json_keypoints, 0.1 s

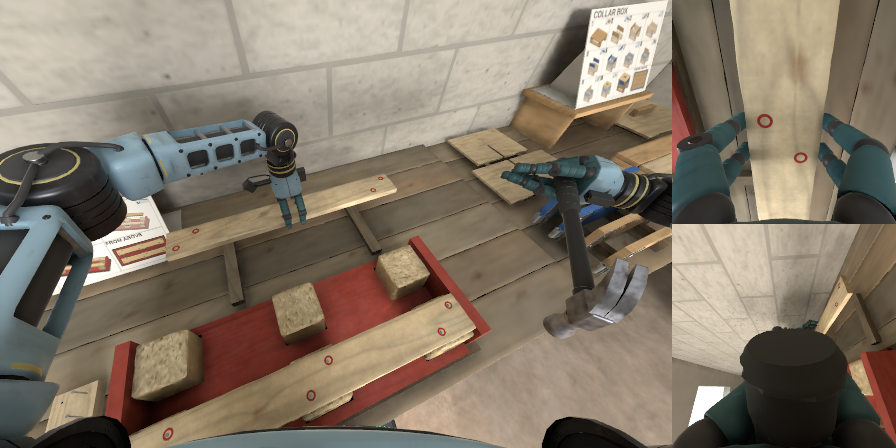R 503 -356 267, 41 91 -1, -5 1 -100, 0, tips 19 22 127, 19 31 141, -19 12 140, -19 -10 140. L 564 117 84, 1 0 -100, 93 38 1, 68, tips 19 42 131, 19 -42 131, -19 -42 131, -19 42 131. Base. Head 0 50. Camera 132 -2 555, 63 0 -77, 0 -100 0
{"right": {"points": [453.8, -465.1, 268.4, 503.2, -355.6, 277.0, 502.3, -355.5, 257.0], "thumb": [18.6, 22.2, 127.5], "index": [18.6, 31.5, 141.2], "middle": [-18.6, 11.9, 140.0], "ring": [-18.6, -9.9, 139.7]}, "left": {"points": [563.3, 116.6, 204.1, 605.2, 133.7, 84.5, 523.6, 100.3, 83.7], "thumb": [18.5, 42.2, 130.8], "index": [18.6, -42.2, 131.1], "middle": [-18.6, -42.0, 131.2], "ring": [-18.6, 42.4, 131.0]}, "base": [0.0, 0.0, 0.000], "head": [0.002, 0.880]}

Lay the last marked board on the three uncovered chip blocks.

{"right": {"points": [453.5, -465.1, 271.0, 503.2, -355.6, 278.0, 501.5, -355.4, 258.1], "thumb": [18.6, 55.9, 90.0], "index": [18.6, -28.5, 121.2], "middle": [-18.6, 2.8, 138.3], "ring": [-18.6, -9.9, 139.2]}, "left": {"points": [531.1, 111.4, 228.8, 565.4, 125.7, 108.9, 497.5, 98.1, 108.6], "thumb": [18.5, 14.7, 126.2], "index": [18.6, 1.3, 119.0], "middle": [-18.6, 0.8, 119.1], "ring": [-18.6, -1.1, 118.9]}, "head": [0.000, 0.881]}
